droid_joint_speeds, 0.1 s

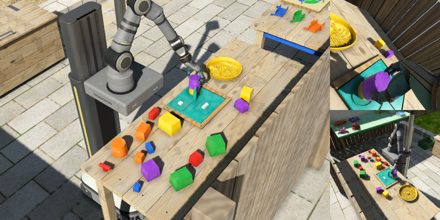R joints -81 23 -13 129 110 -28 -55, 273 316 100, -1 -1 -100, 99 14 -1, 50, tips 13 8 105, 18 71 105, 3 70 105. Torso joints 576. Base. Camera 1118 -963 1335, -46 56 -69, 78 62 -2

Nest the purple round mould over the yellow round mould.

[-0.19, 0.34, -0.19, -0.07, -0.27, 0.19, 0.45, 0.56, 0.000, 0.000, 0.000, 0.000, 0.000, 0.000, 0.000, 0.000, 0.000, 0.000, 0.000, 0.000, 0.00]
